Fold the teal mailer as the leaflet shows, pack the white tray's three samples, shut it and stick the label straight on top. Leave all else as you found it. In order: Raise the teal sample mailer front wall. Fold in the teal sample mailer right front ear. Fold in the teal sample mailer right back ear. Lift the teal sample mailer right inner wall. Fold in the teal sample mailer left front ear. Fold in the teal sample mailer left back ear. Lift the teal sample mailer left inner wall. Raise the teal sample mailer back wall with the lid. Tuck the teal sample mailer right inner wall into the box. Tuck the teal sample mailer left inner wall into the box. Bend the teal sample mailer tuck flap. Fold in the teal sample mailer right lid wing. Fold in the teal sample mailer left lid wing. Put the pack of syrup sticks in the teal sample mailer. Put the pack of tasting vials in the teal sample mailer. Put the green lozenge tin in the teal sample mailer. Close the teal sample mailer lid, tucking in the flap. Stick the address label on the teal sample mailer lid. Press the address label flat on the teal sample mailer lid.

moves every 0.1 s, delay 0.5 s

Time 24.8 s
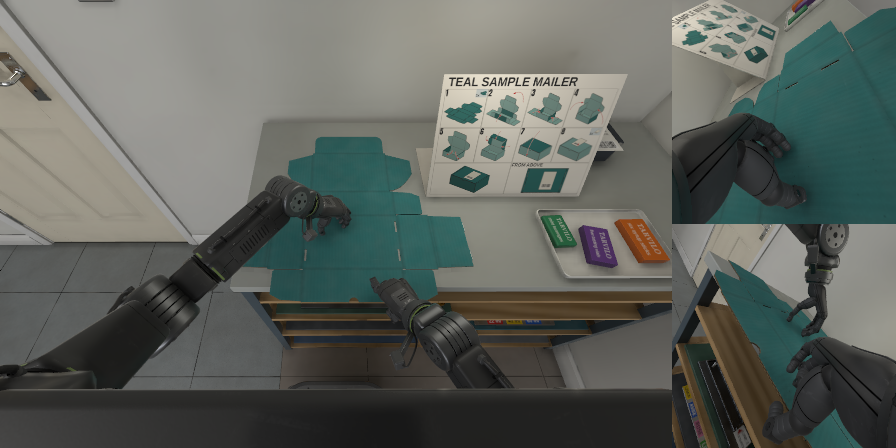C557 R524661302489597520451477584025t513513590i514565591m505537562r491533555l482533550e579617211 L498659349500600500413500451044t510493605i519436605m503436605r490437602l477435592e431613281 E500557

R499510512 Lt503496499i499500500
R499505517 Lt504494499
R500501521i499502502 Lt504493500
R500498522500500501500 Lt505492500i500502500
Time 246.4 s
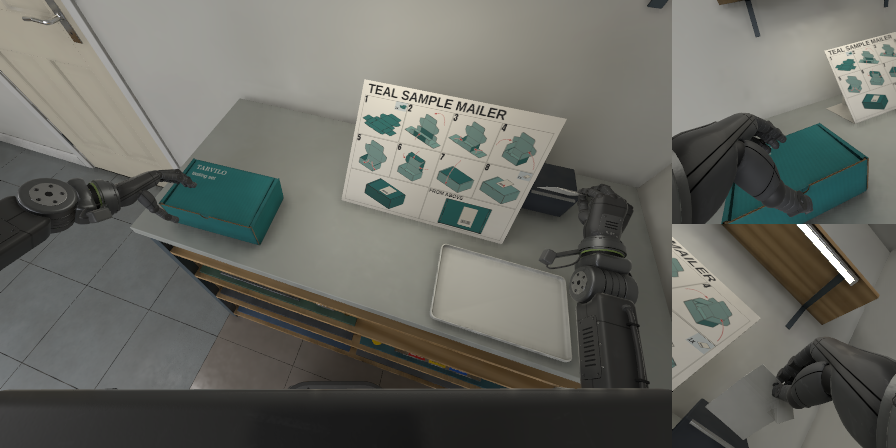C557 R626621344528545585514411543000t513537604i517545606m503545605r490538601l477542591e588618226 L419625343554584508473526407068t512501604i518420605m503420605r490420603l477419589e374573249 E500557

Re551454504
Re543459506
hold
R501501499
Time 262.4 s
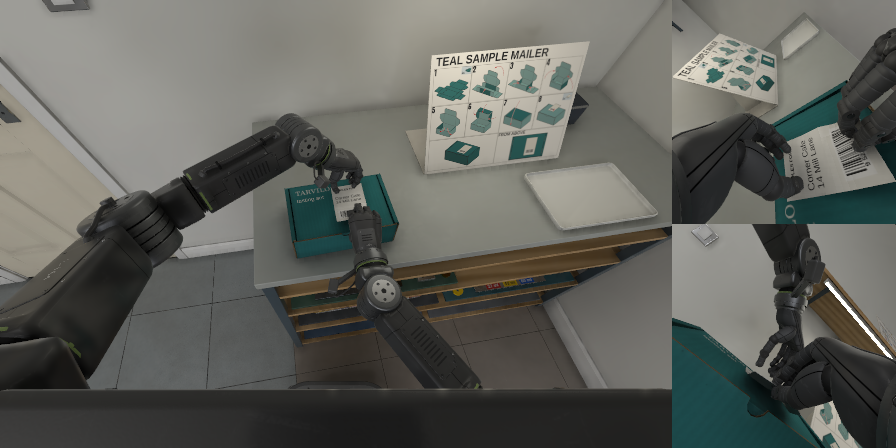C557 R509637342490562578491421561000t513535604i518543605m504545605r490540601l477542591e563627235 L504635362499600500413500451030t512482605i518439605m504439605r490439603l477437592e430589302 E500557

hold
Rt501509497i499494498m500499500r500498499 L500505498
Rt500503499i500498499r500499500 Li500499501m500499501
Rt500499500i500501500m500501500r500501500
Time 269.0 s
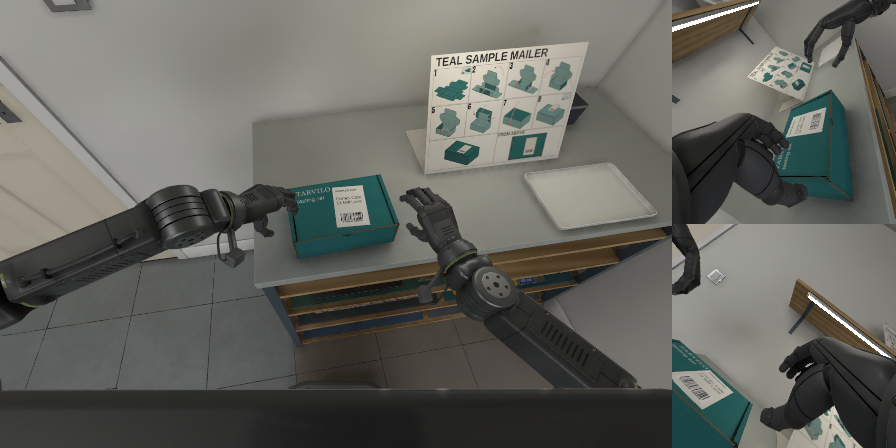C557 R533622335470563572476423559039t513514605i517565606m504564605r489565602l477567592e602609237 L475622332515598516430522432039t513487605i518436605m503435605r490435603l477434592e390588273 E500557

R464511514494503498500t501511497i500493498m500495499 L543514544495512507500
R466512513494503498500t500503500i500498500m500499500 L541515542495511507500
R475515509496503498500t500507498i500496499m500499499e471512512 L530517530497508505500
R486519504t499496501i500503501m500502500 L517520515499505503500
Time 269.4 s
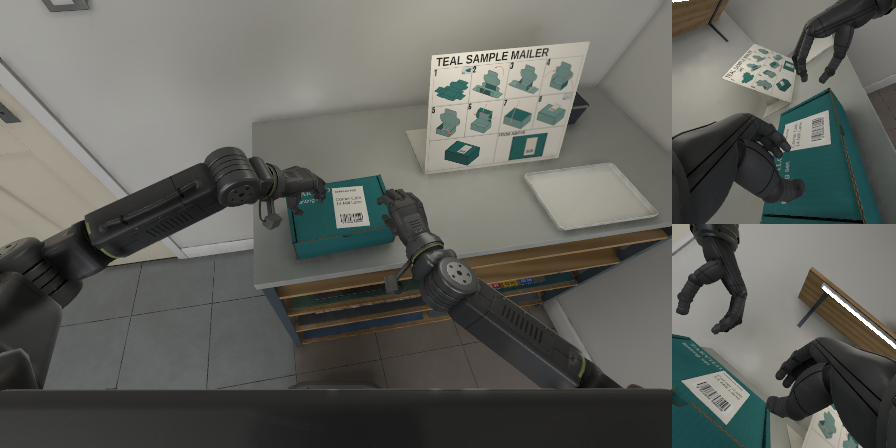C557 R523626338475568569478427564019t513524605i517556606m504554605r489554602l477557592e596613244 L487627344509599509421513440034t513484604i518438605m503437605r490437602l477435592e402590285 E500557

R494519500 L506520504
R498517498m500501501 L501518500
R500515498 L499515499
R500512499 L499512499
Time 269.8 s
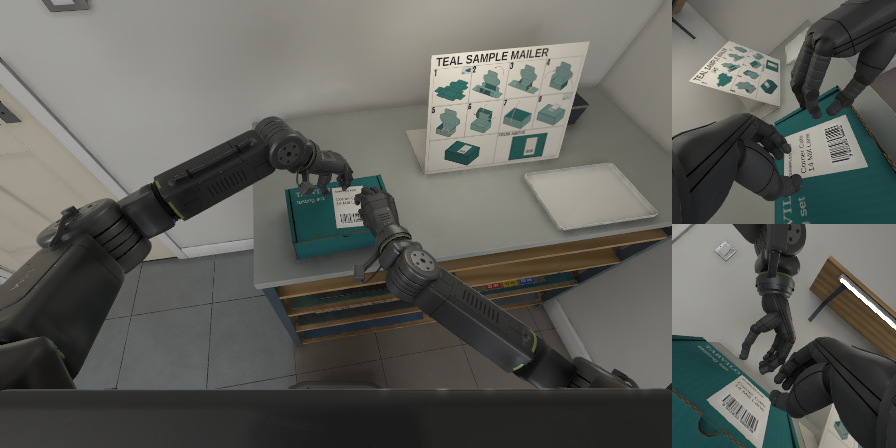C557 R510630343479573565479432570008t513530604i517550605m504551605r489553602l477554592e583619253 L502632359501600500412501452030t513482604i518440605m503439605r490438602l477436592e427587301 E500557

hold
R500504499 L499506499
L498506499
R501502501t501497501 L497506499m500499501
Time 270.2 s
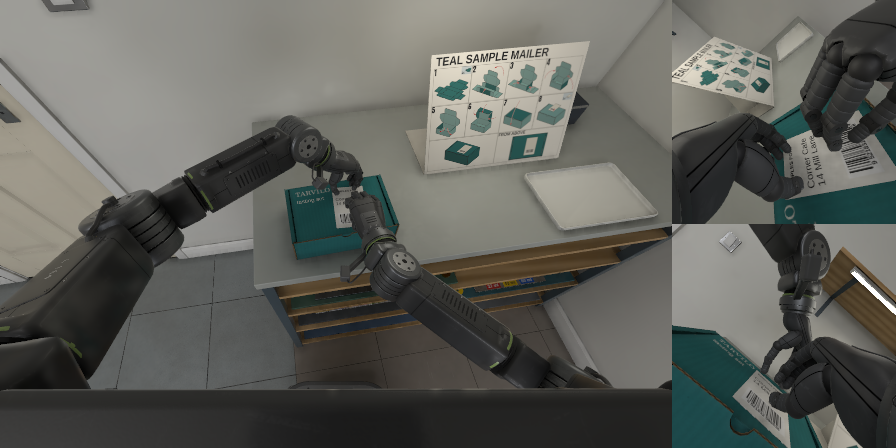C557 R508636344481574564479433571013t512527604i517552605m504552605r489553602l477554592e580621252 L505638362499600500411499455031t513482604i518439605m503439605r490438602l477436592e431589301 E500557

R502501502t501496502 L496506499i500499500
Rt501495502 L495506499
R502501501t500494502 L494506498i500499501
R502501501t499493502 L493506498t500501501
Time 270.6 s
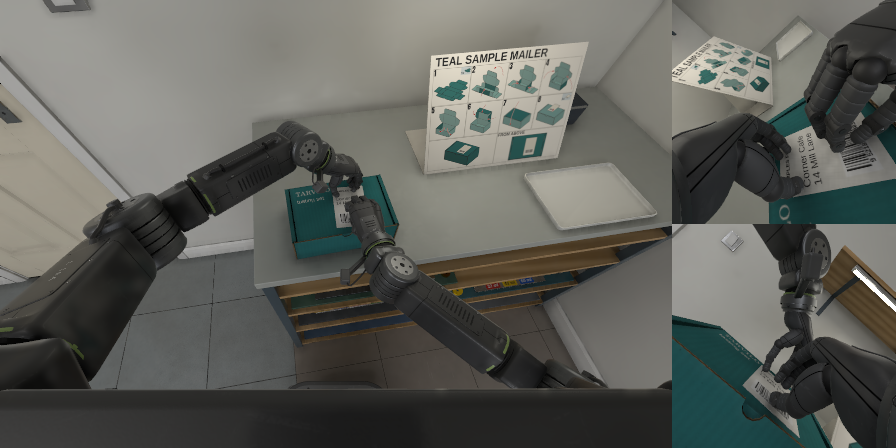C557 R508639344481574564479433571011t512529603i517552605m504552605r489553602l477554592e580621252 L505640363500600501411500455030t513482604i518440605m503440605r490438602l477436592e431590302 E500557

Rt499492501
Rt498491501 Lm501501501
Rt497491501
Rt496490502 L497506499t499503500i499503500
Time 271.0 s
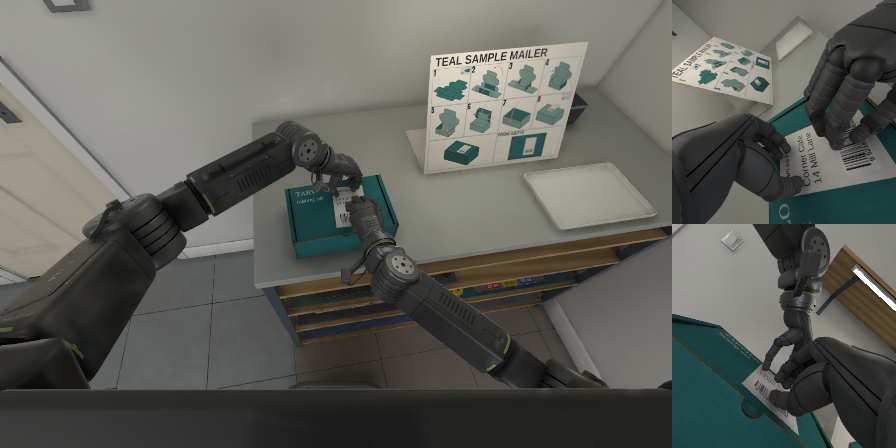C557 R508639345480574564479433571010t514530604i517552605m504552605r489553602l477554592e580621252 L504639363500600501411500455030t513482604i518439605m503439605r490438602l477436592e430590302 E500557

R500496500 L497502499i499504499
R500490500t496490502 L497496499m500502501
R500482500t496490502 L498486499t499502500i499504499m500503500e496491504
R504475498501499500500t497490501i500502500m500502500r500502500l500503500 L495477497500499500500t500503500i500498500m499501500r500497500l500498500e490488504
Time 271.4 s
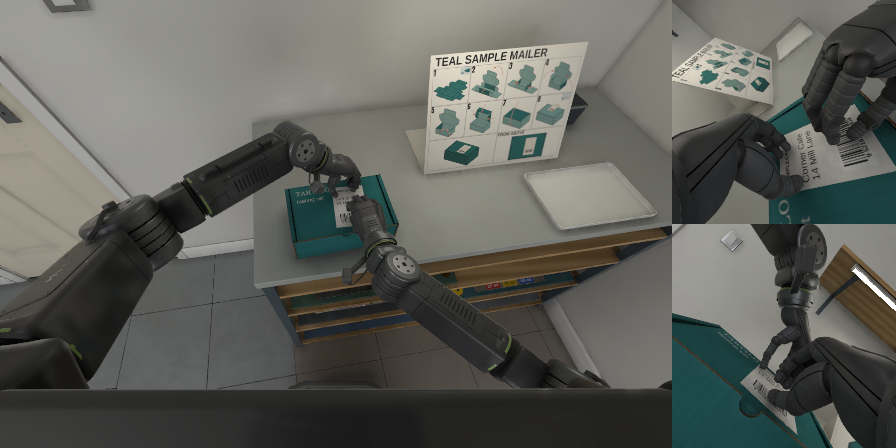C557 R508639345480574564479433571011t515529604i517552605m504552605r489553602l477554592e580621252 L503639363501600501411501455031t513481605i518436606m504437605r490438602l477436592e429590301 E500557

R522472491503498501500t500494499i500507500m500506500r500506500l500507500 L480472485502496497500t500502500i500496501m499498500
R542473483506496502500t501504499i500502500m500502500r500501500l500502500e543481479 L462474471504493494500m500497500r500498500
R558476478509494503500t502501499i500505500m500505500r500505500l500505500 L447477460505490492500t500503500i500496500m500495500r500497500l500497500
R564477475510493503500t501502499i500502500m500502500r500502500l500502500 L441478455506489491500t500501500i500499500m500498500r500499500l500499500
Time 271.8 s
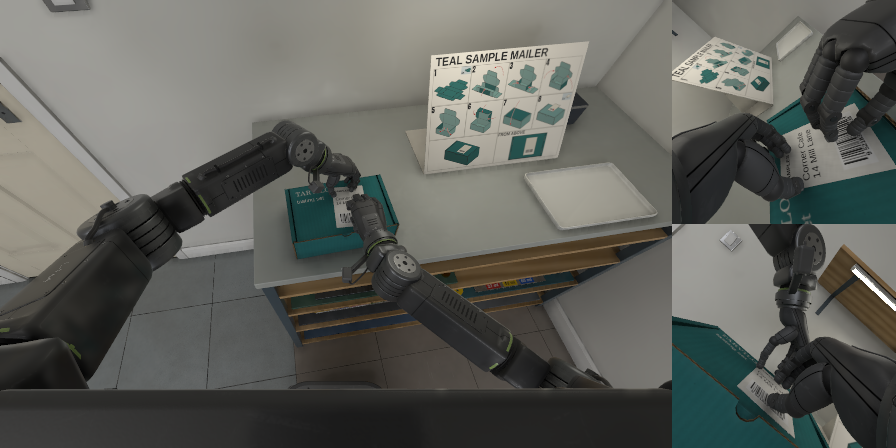C557 R509636345481575564479433572019t512521606i517552605m504552605r489553602l477554592e581620252 L503638362500600500411500455032t512483605i517440605m504439606r490438602l477436592e429589301 E500557

R566477475511493503500t501495500i500508500m500508500r500508500l500507500e545469449 L439480454506489490500t500505500i500495500m500495500r500495500l500495500
R562479476510494503500t500489500i500511500m500512500r500511500l500511500e530475444 L439480454506489490500t501502500i500498500m500499500r500498500l499498500
R545486483507495502500t500488500i500512500m500512500r500511500l500512500e515485456 L438480455506489490500t501506500i500494500m500494500r500494500l500496500
R525493490r500508500e505493474 L441481457505489491500
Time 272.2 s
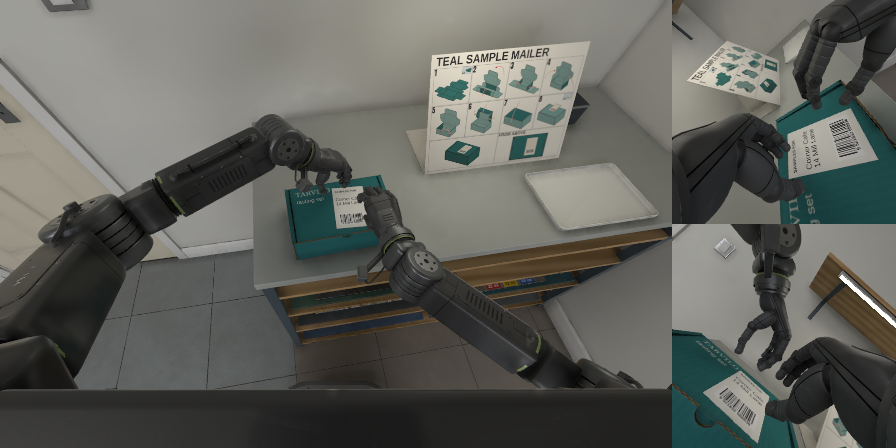C557 R517629341478572566478431569025t511519605i517556605m504556605r489556602l477558592e588617250 L496631357503600503413505451036t512485605i517436606m503436606r490436602l477434592e420587298 E500557

Re500498489 L458486468504492494500t500504500
Rr500502500 L477493482l500498500
Rm500501500
hold
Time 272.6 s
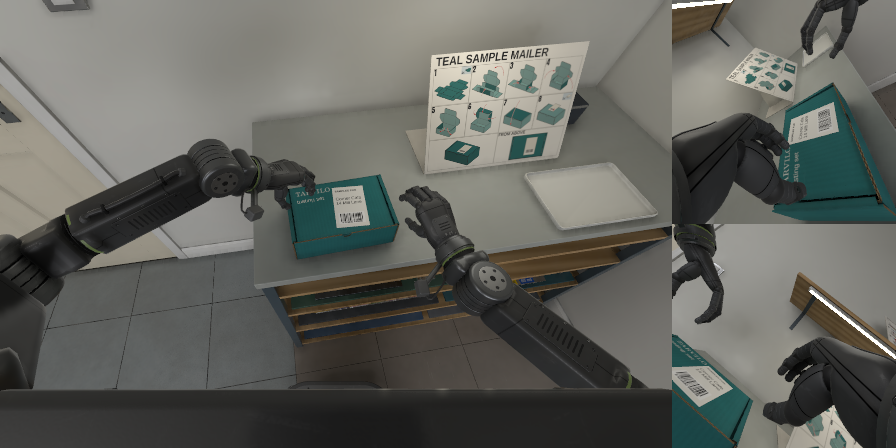C557 R539621334469562572476422558045t512511605i518568606m503569606r489568602l477571592e605606232 L474623342514598513423519440045t513489605i517432606m503432606r490431602l477430592e391585277 E500557

R501500499 L500499499
hold
hold
hold
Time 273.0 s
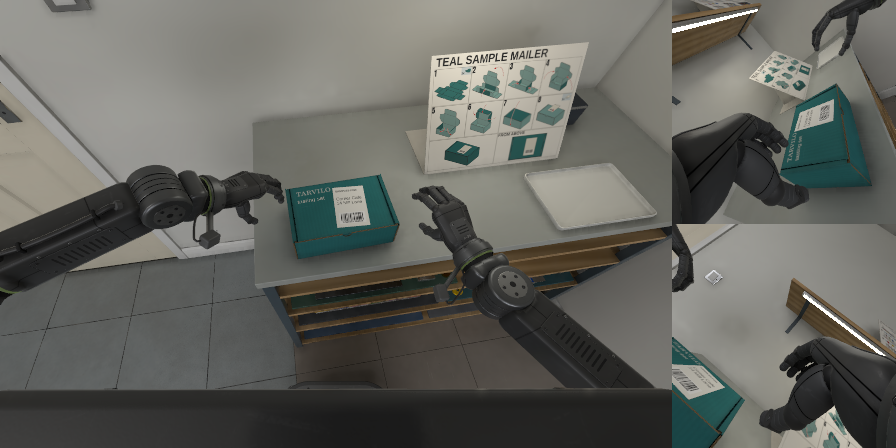C557 R541620334469562572476421557053t512507605i518572606m503572605r489572602l477574592e606606230 L464620335518597518428526435053t513493605i517428606m503428606r490428602l477426592e382580266 E500557

hold
hold
hold
hold
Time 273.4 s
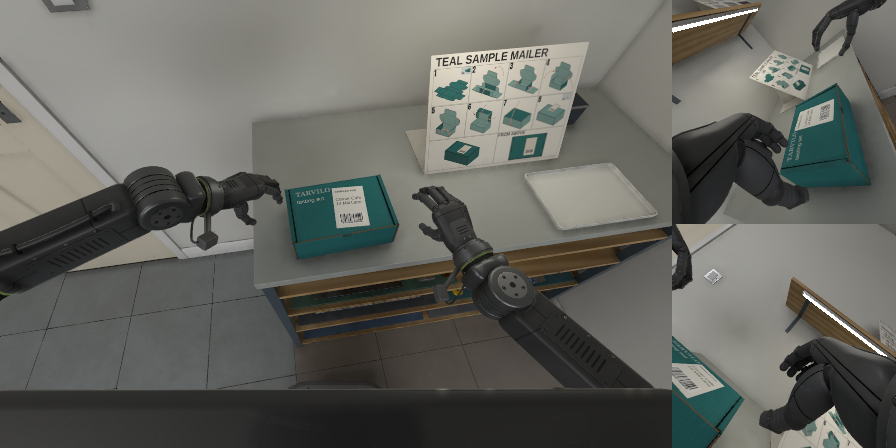C557 R541620334469562572476421557053t512507605i518572606m503572605r489572602l477574592e605606229 L464620334518597518428525435053t513493605i517428606m503428606r490428602l477426592e381579265 E500557

hold
hold
hold
hold
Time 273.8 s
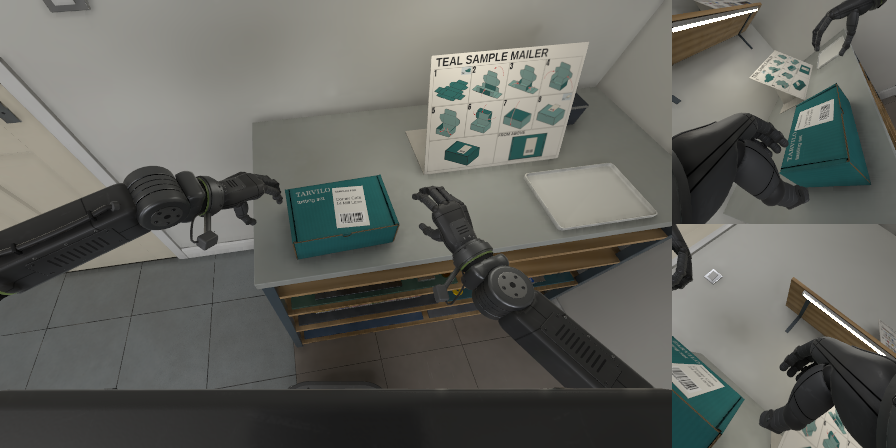C557 R541620334469562572476421557053t512507605i518572606m503572605r489572602l477574592e605606229 L464620335518597518428525435053t513493605i517428606m503428606r490428602l477426592e381579265 E500557

hold
hold
hold
hold
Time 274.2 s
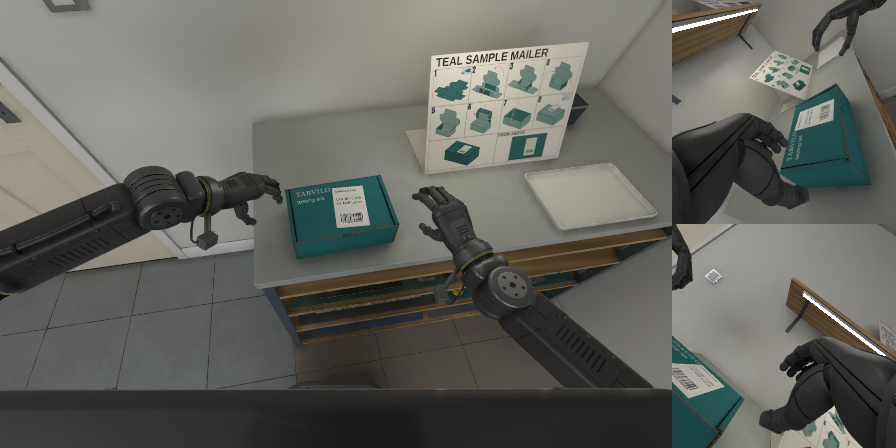C557 R541620334469562572476421557053t512507605i518572606m503572605r489572602l477574592e605606229 L464620335518597518428525435053t513493605i517428606m503428606r490428602l477426592e381579265 E500557

done
